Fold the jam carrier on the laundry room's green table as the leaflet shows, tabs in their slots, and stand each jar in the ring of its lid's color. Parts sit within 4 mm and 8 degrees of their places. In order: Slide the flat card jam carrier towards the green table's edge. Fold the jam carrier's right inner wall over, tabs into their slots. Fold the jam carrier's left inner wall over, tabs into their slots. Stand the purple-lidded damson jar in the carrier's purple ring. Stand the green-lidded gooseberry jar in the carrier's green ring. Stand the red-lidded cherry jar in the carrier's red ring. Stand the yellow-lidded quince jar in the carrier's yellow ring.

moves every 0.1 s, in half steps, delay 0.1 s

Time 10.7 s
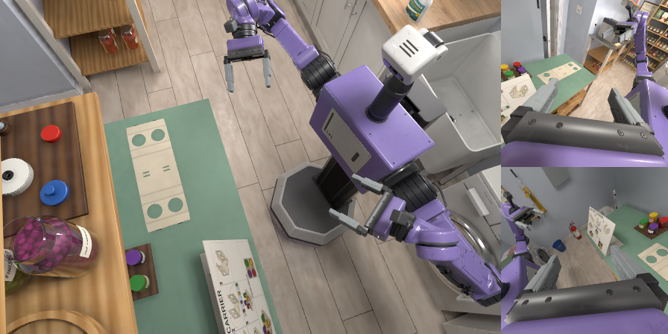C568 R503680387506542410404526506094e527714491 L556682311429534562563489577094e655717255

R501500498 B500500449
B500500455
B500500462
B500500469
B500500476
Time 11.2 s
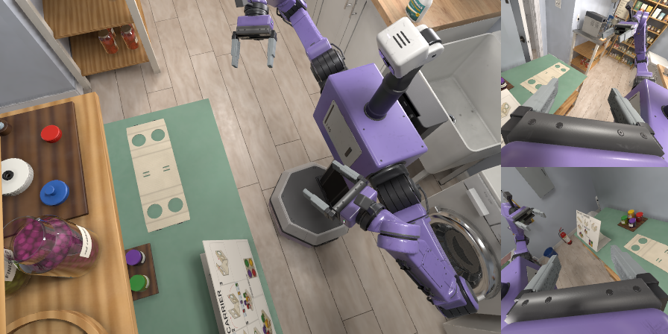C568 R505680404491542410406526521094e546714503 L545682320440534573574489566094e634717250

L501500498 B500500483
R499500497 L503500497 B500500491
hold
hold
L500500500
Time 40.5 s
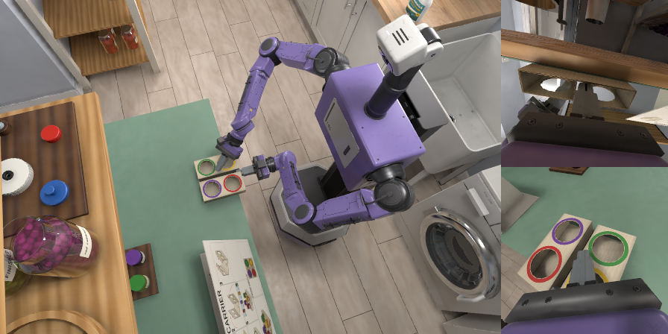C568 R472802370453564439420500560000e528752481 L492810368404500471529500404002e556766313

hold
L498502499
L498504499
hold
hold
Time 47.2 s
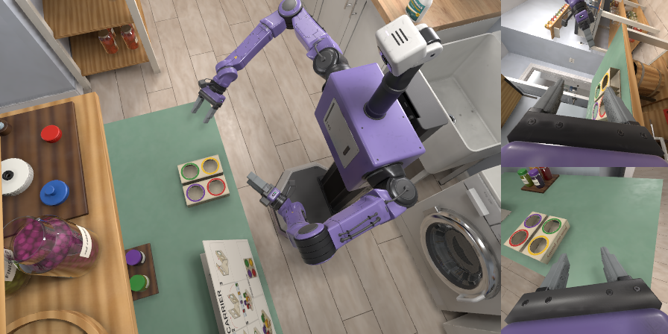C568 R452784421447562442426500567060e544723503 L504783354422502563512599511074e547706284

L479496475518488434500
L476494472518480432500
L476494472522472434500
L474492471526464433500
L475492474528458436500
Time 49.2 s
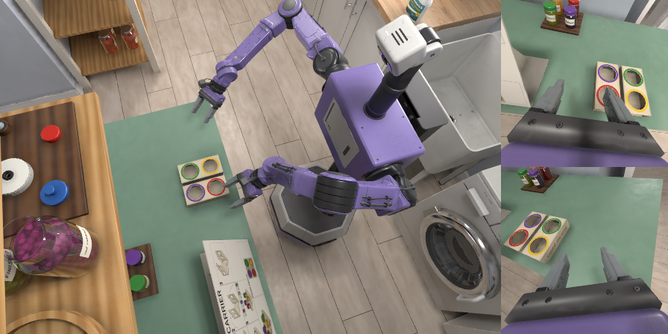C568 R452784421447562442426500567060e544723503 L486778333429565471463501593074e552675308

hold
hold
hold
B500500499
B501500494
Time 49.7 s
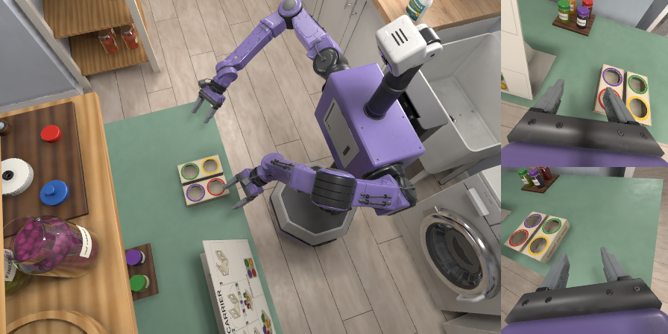C568 R452784421447562442426500567060e544723503 L487778332431565468458500591074e552675309

B503500484
B506500472
R499502502 L497500503 B509500460
B511500450
R501502503 L499500504 B512499442
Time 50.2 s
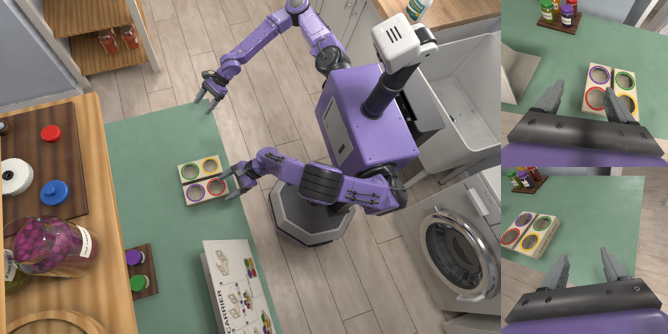C568 R454784438441562449434500575060e555723508 L478778346428565476468500595074e541675316

R501500503 B514499435
B515499429
R501500503 B516499424
L499500502 B517499421
B518499420
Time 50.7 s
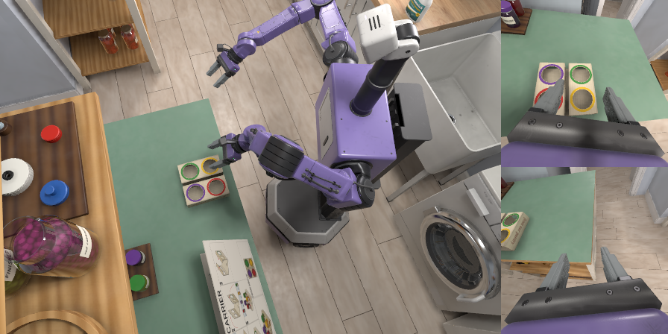C568 R467784476429562466457500590060e582723517 L465778381424565496495500600074e517675335

B517499421
B516499423
B515499427
B515499433
B513499440
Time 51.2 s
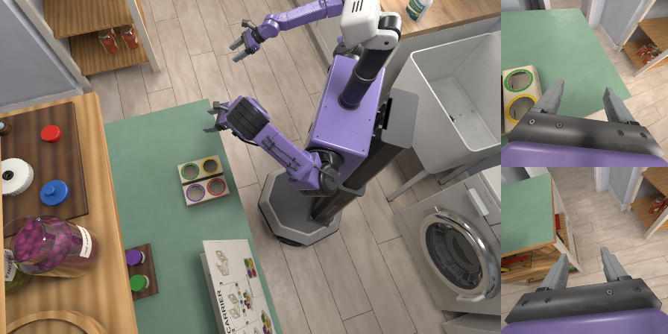C568 R490784511422562487483500599060e612723518 L462778420426565517522500597074e499675361

L499500497 B511499449
R499498497 B509499459
B507500471
R497498497 B504500482
L499500497 B501500492
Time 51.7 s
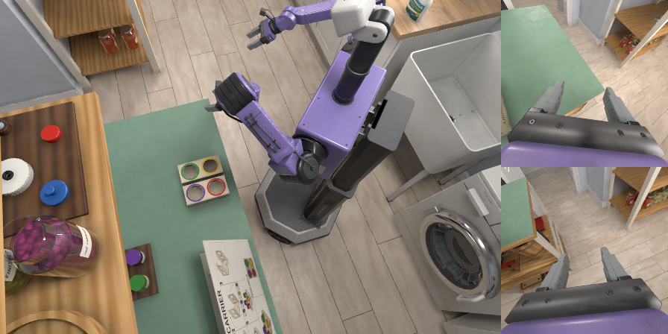C568 R504784525421562498497500600060e626723515 L464778439429565527536500593074e493675375

R497498497 L498500495
R499498497
hold
hold
hold
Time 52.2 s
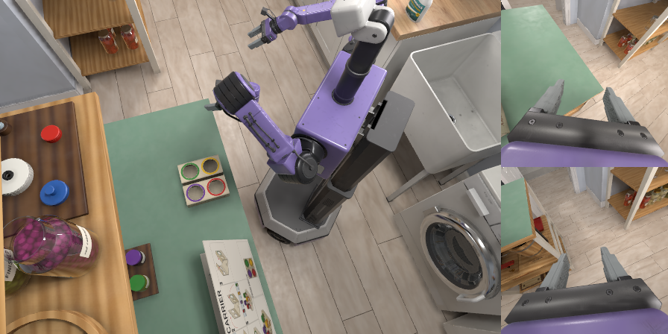C568 R504784525421562498498500600060e626723515 L464778439429565527536500593074e493675375

hold
hold
L491502478
L481504453
L465506419500498500500
L455506394500492500500e479482439
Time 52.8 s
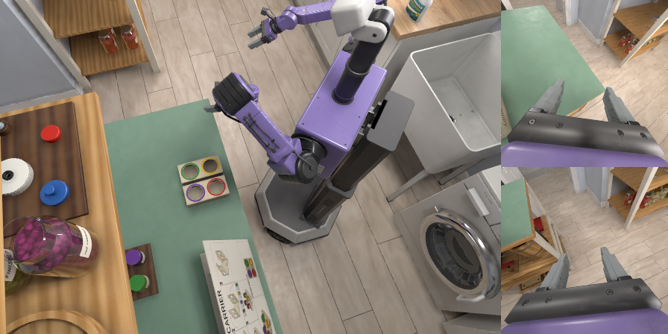C568 R504784525421562498497500600060e626723515 L462779434429564527536500593074e490674371

L451508378500486500500e483484436
L450508373499480502500e485486437
L448508373499474502500e486492440
L448508373501470503500e487494442
L447508370501468503500e488496445
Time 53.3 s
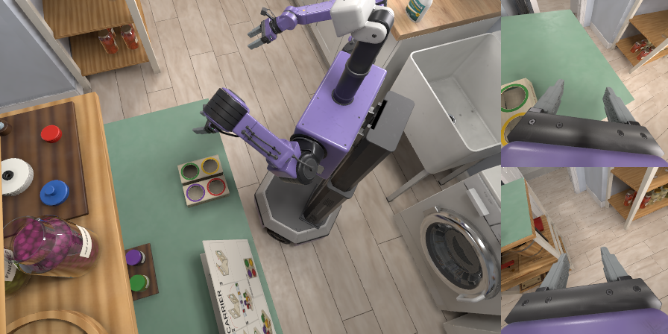C568 R504784525421562498497500600060e626723515 L450780407425564518523500597074e486671356

L447508370501466503500e489498447
L450506369499464502500e491500448
L450508369499462502500e491502448
L450506369499462502500e493504449
L450508369499460504500e492506450
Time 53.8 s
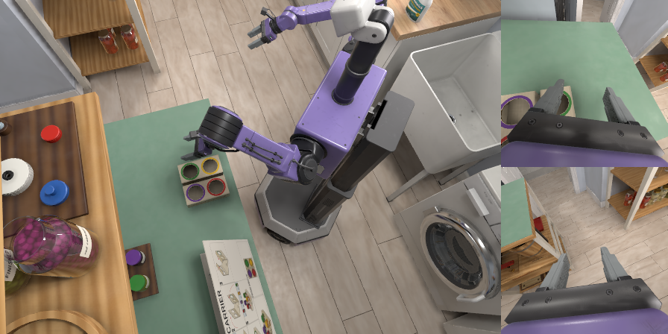C568 R504784525421562498498500600060e626723515 L439782377422563498497499600074e484671343

L450508369499460504500e494508453
L450508369499460504500e494510453
L450506369499460502500e496510454
L452506370497460501500
L453506370497462501500
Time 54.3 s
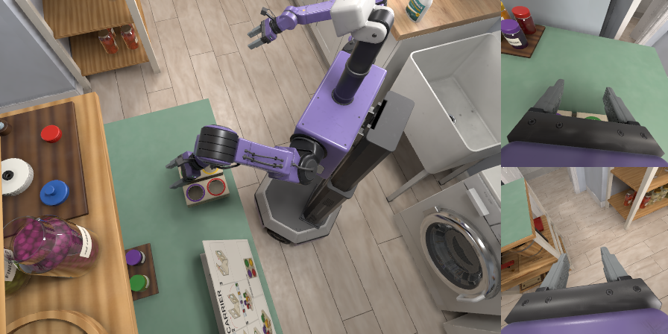C568 R504784525421562498497500600060e626723515 L427784348425561474467499594074e483673332

L453506370497464501500
L453506370499464504500e495520460
L453506370499464504500e494524464
L453508372499468502500e493524466
L453506372497470501500
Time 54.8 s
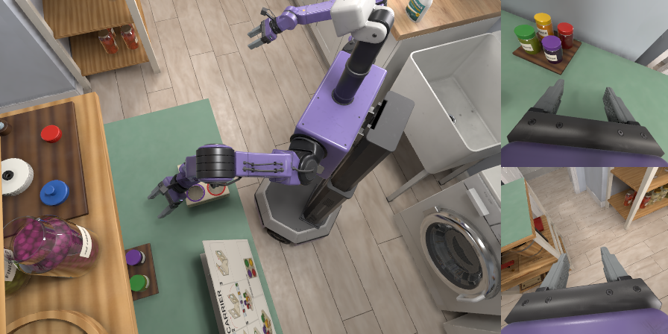C568 R504784525421562498497500600060e626723515 L415786316436560452440500580074e482678322

L455506373497472501500
L455508373497476501500
L454508379499482502500
L455506388e499532461
L466504411
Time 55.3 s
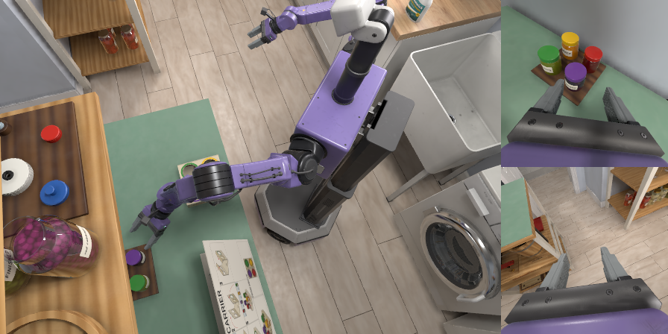C568 R504784525421562498497500600060e626723515 L406788291444559441427500569074e481685313

L475502440
L488500470
hold
hold
hold
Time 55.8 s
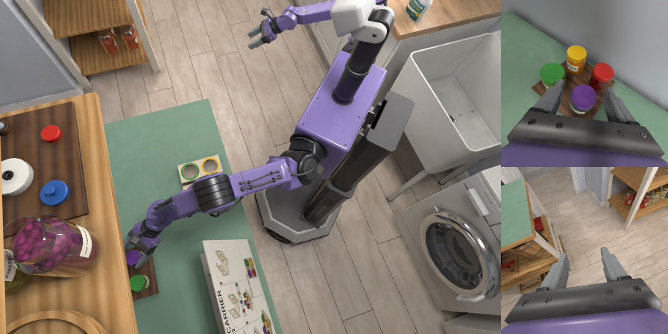C568 R504784525421562498498500600060e626723515 L401788280444559441427500568074e481688310

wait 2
L494514498
L489528496
L486544493
L486548493501500498492
L489542494
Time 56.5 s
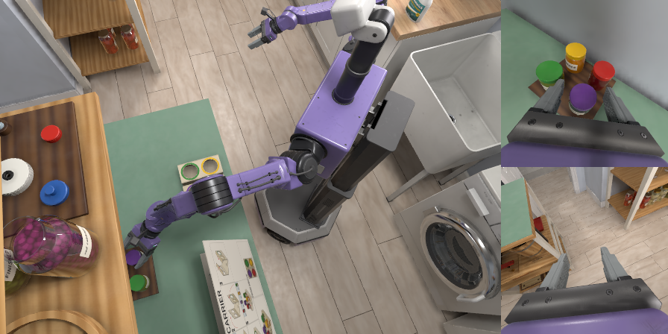C568 R504784525421562498498500600060e626723515 L399794279445559441427500568074e478694310

L494530498
hold
L501506503
hold
L500500500500500500481
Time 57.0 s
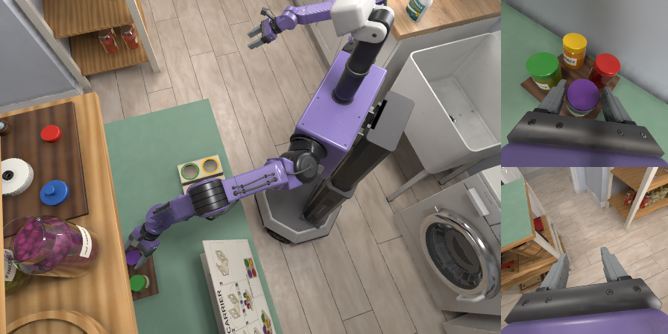C568 R504784525421562498498500600060e626723515 L398799279445559441427500568066e477697310

hold
L500500500
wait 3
L507486509
L519472524
L538464552e510450520
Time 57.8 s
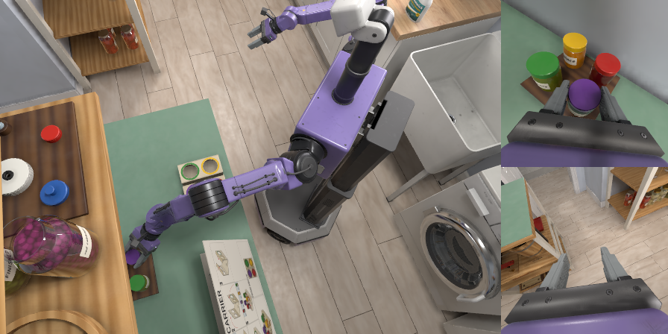C568 R504784525421562498498500600060e626723515 L399798280445559441427500568056e478695310

L560466575e509444533
L571472592
L576476596
L575480598
L578482596
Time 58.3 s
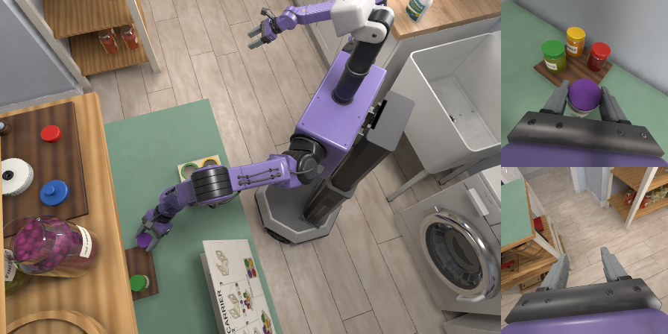C568 R504784525421562498498500600060e626723515 L413791297445559441427500569056e480683317

L577484598e502468552
L577484598e501472556
L577486598e500476559
L577488598
L577490598
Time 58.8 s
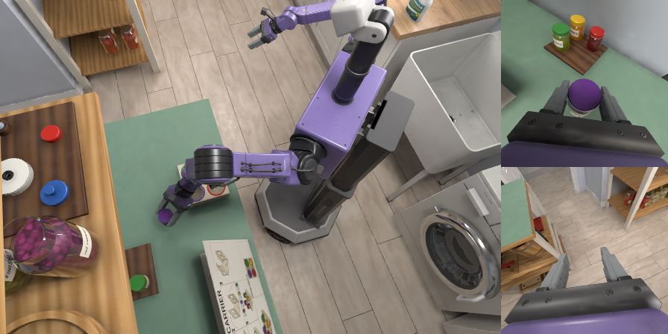C568 R504784525421562498498500600060e626723515 L430788319445559441427500568056e481677329

L578490596
L574494595
L570500587
L551512563
L532520539
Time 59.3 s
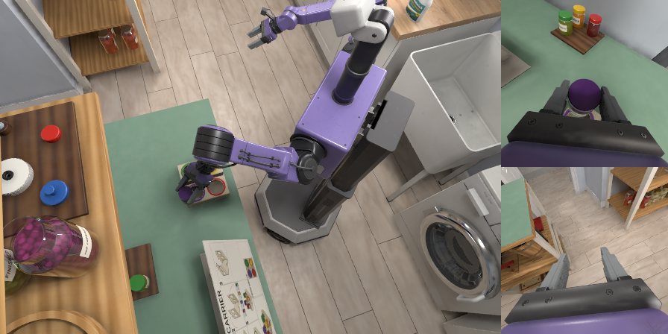C568 R504784525421562498498500600060e626723515 L447786339445559441427501568056e479677341

L515518518
hold
hold
hold
L501502498
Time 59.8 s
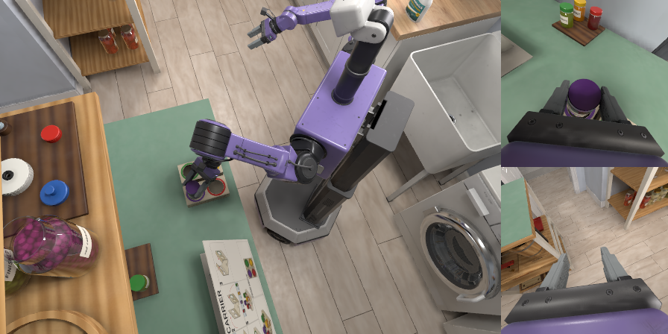C568 R504784525421562498498500600060e626723515 L449789343445559441427501568056e478679343

L501508496
L501522496
L501534498e485528518
L502546501e480538525
L500548500e481542523
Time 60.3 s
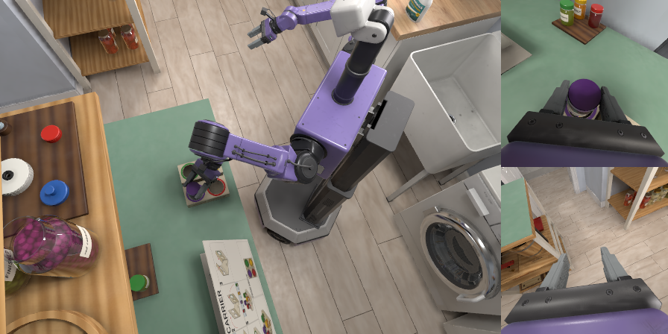C568 R504784525421562498498500600060e626723515 L449794342445559441427501568056e476684346

L502542501
L500530500
hold
hold
hold
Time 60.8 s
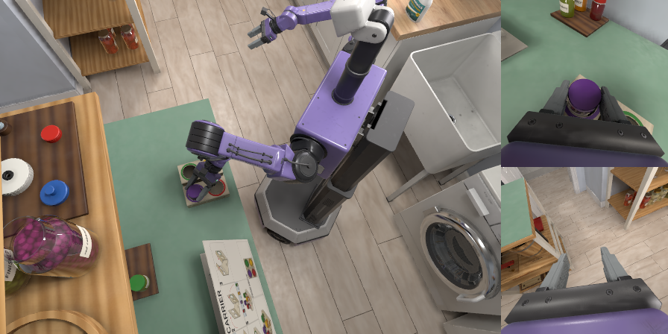C568 R505784525421562498498500600060e626723515 L450800342445558440427500568056e473689348

hold
L499506502503500499513
hold
L500504500
hold
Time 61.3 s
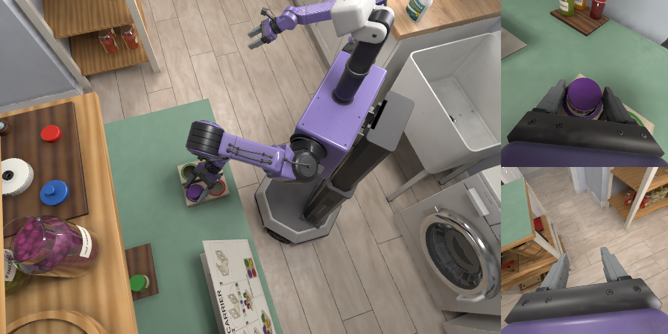C568 R504784525421562498498500600060e626723515 L449801342445559441427500568069e473689348

hold
hold
hold
L501480503
L504456501
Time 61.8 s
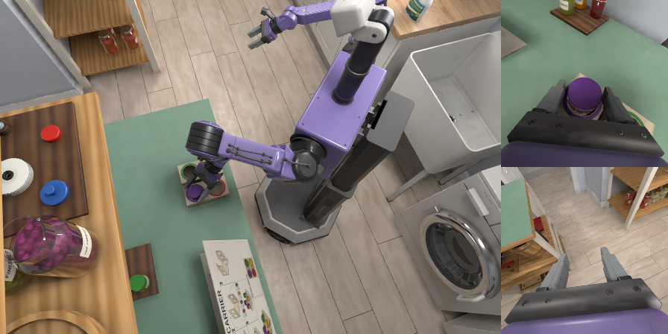C568 R504784525421562498498500600060e626723515 L450800342445559441427500568069e473689348

L498428489500498500500
L489414466500496500500
L473424435500492500500e544432431
L458448410501490498503e539450427
L449470394501488498500
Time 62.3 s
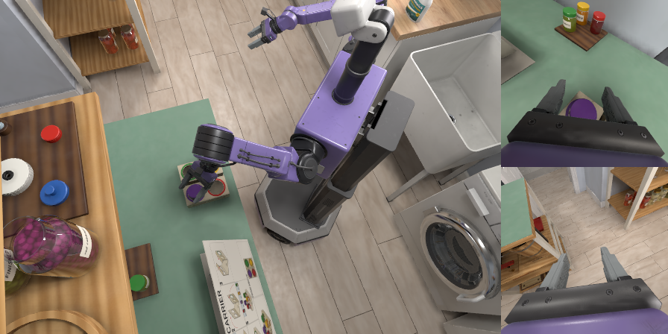C568 R504784525421562498497500600060e626723515 L446785333448560439424500565070e482674335

L446482391501488498504
L445490388500486500500
L445494387500486500500
L445496387501486498500
L445498388503486499500e509512452
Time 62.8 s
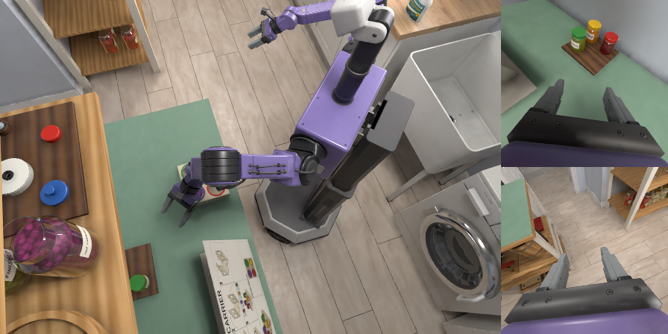C568 R504784525421562498497500600060e626723515 L433783309455562435418500557074e486673319

L443500388503484499500e505516457
L443502388502486501500e502522460
L445504388502486501500
L445504388503488499500
L444506390501488498500
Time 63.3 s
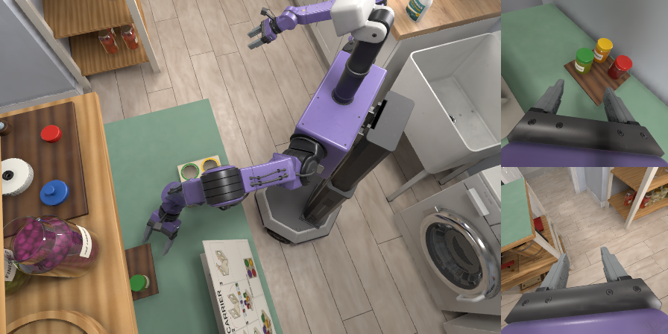C568 R504784525421562498497500600060e626723515 L421783284463564432412500548074e487679309

L444508390501488498500
L446512395
L450514403500494500500
L462520429
L476522455
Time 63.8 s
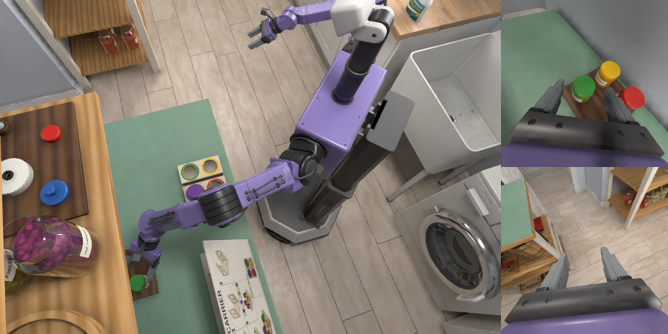C568 R504784525421562498497500600060e626723515 L409786262468565431409501542074e484690302

L490516480
hold
hold
hold
hold
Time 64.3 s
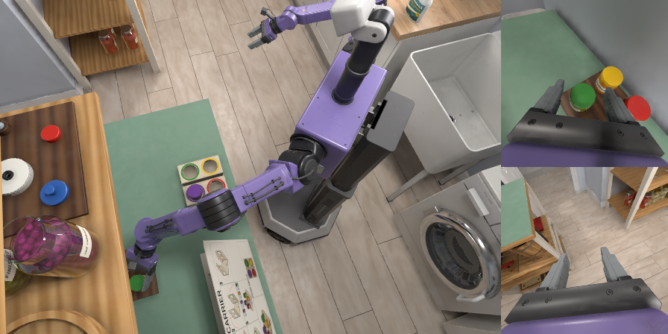C568 R504784525421562498498500600060e626723515 L408788259468564431409501542074e484693301

L496514494
L493530491
L491544488
L493550489502500501492
L496542492
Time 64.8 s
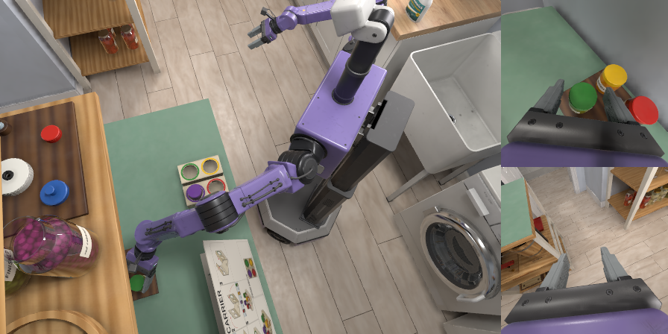C568 R504784525421562498498500600060e626723515 L406795257468564431409500542070e482699300

L499530496
L500514500
hold
L500502500
L500502500500500500482
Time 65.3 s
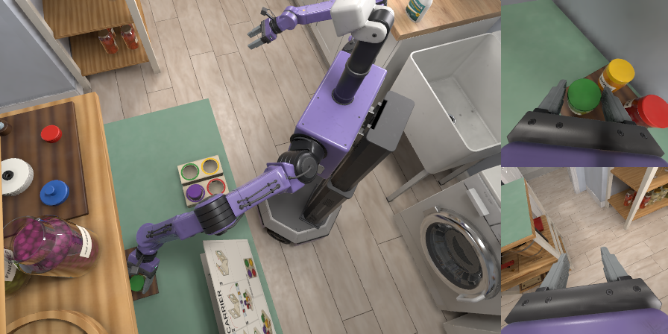C568 R504784525421562498498500600060e626723515 L406799257468565431409500542066e481702300

hold
hold
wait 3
L502480507e501478509
L506460519e507460509
L515444552499504502500
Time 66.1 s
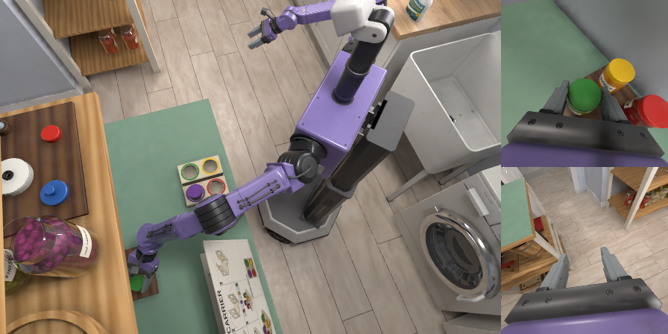C568 R504784525421562498498500600060e626723515 L406797258467565431410500543056e481699301

L531444586499508502500
L536452611497514501500
L537462620498518499500
L537472622498522499500
L538476624500526500500e510446538
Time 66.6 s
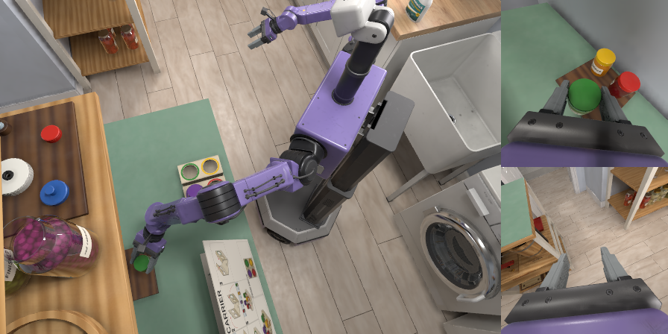C568 R504784525421562498498500600060e626723515 L413788278461564434414500551056e485684307

L538478624500528500500e509452539
L539480627500530500500e509456539
L539482627500530500500e507464539
L538482629500530500500e507468539
L536482628500532500500e505472540
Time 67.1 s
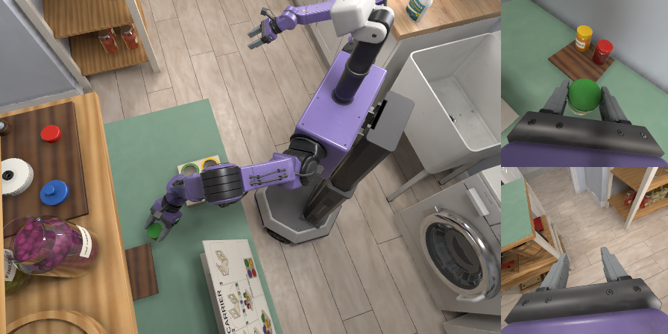C568 R504784525421562498498500600060e626723515 L422783306448564444427500568056e487675315

L536484628500532500500e501476543
L538486629500532500500e498480546
L540488629500530500500e497484550
L540490631501528498500e495488554
L540492629501526498500e492492557
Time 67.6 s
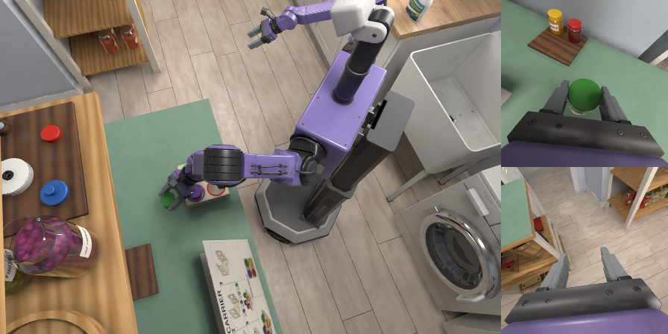C568 R504784525421562498498500600060e626723515 L432780337435564459447500585056e487670326

L540498629500526500500e489498564
L539504627502524501500e485506571
L538526614502518501500e476522578
L531542596
L520552563501506498500
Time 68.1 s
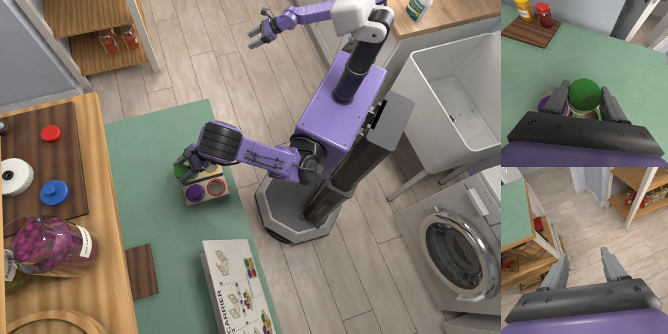C568 R504784525421562498498500600060e626723515 L439782361430564469459500591056e482673343

L510546531
L504530508
hold
L503502499
hold
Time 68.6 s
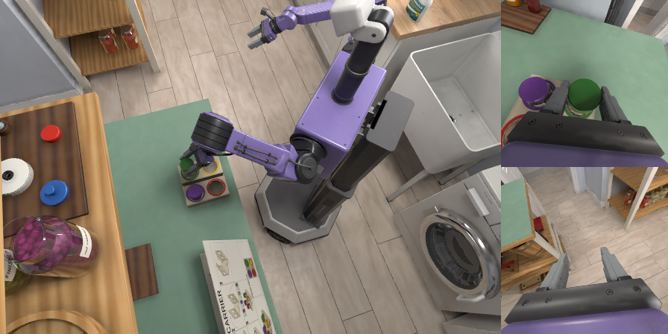C568 R504784525421562498498500600060e626723515 L441789367430565470461500592056e479678347

hold
L500516500
L500532500
L500548500
L500552500
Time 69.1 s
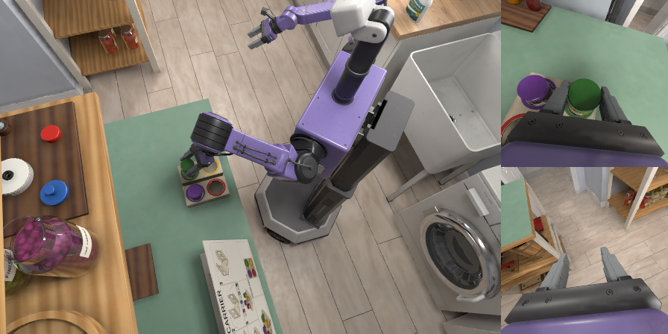C568 R504784525421562498498500600060e626723515 L441793367430565470461500592056e477682350

L502546501
L502534501
L502518501
hold
hold
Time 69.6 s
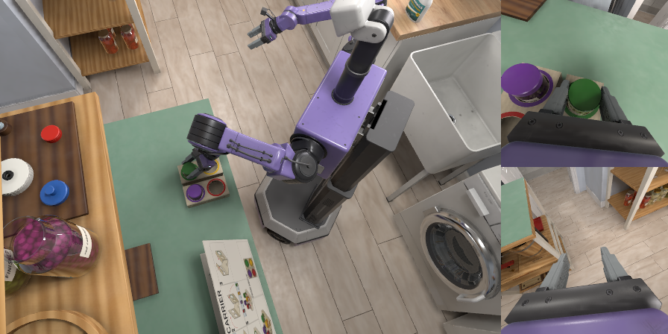C568 R504784525421562498498500600060e626723515 L441801367429564470461500592056e474688352

hold
L501506498501500498513
hold
hold
hold
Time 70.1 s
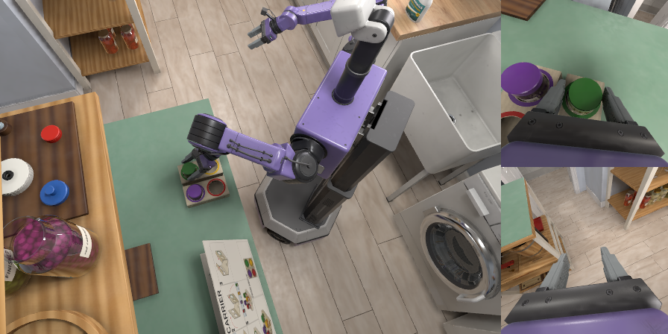C568 R504784525421562498498500600060e626723515 L441801367430564470461500592069e474688352

hold
hold
L504478501e510480502
L506456500
L505422493499500502500
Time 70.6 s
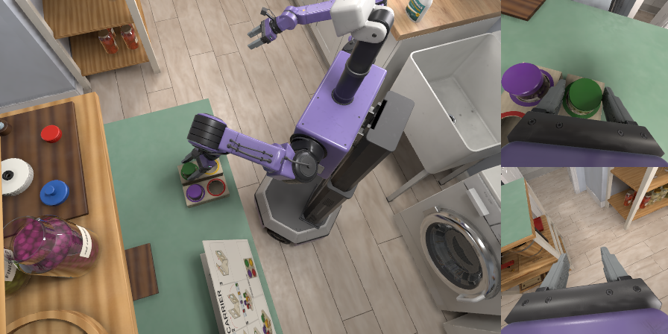C568 R504784525421562498498500600060e626723515 L442797367430565470461500592069e476685352

L500404481499498502500
L480406455499494502500
L462424429499492502503
L444450407499490502500e535462421
L437468398499490502500e527478431
